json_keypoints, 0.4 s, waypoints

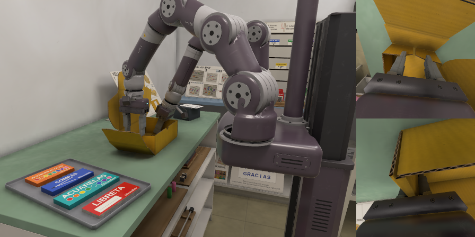R 470 -226 819, 40 -1 -92, 1 100 -1, 19. L 462 11 883, 1 -2 -100, 100 1 1, 49. Base. Camera 33 815 1161, 30 -92 -24, -95 -32 2
{"right": {"points": [421.3, -225.2, 929.3, 469.4, -245.7, 819.6, 469.7, -207.0, 819.3]}, "left": {"points": [461.5, 12.8, 1003.2, 496.9, 11.3, 883.5, 428.0, 10.5, 883.0]}, "base": [0.0, 0.0, 0.000]}

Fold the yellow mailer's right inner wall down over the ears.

{"right": {"points": [426.7, -226.5, 925.5, 479.6, -247.1, 818.0, 479.6, -208.1, 817.6]}, "left": {"points": [461.6, 9.8, 1001.6, 497.2, 8.8, 881.8, 427.7, 8.0, 881.4]}, "base": [-1.0, 0.0, -0.001]}
